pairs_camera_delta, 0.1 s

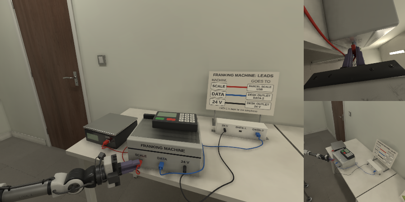R -61 257 575, 95 -13 29, -4 -95 -30, 11. Base. Camera 455, -2 -96 -30

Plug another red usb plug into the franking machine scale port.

position x=+0 y=+0 z=+3 rotation rx=+0.0 ry=-0.2 rz=+0.0 grip=-11
